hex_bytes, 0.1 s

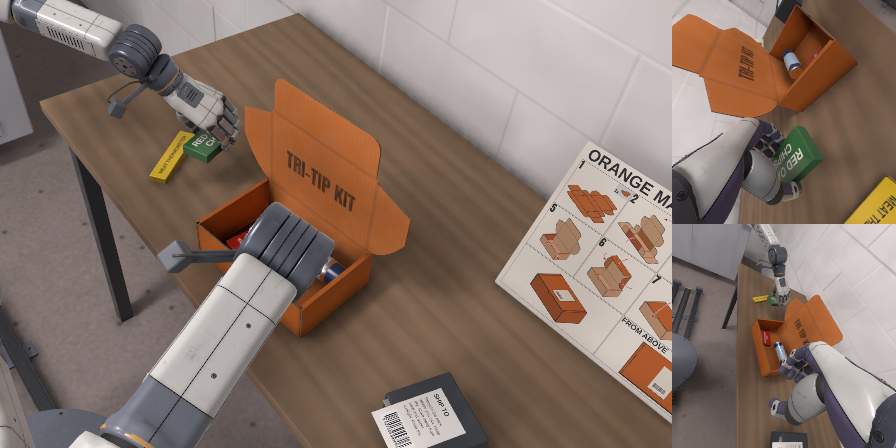R -37 669 508, 0 100 0, -8 0 100, 37, tips 15 21 124, 21 73 125, 4 73 125, -13 74 122, -28 76 109. L -182 875 1030, 18 93 33, -87 0 49, 53, tips 15 -12 124, 21 -80 125, 4 -80 125, -13 -76 122, -27 -76 109. Base. Camera 1798, 5 73 68, 100 -7 0

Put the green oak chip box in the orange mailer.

8008008008008008009C08008008008008008008008008008008008008008008008C68157827967FD7099A1800800800800800800800800800800800800800800800800800800
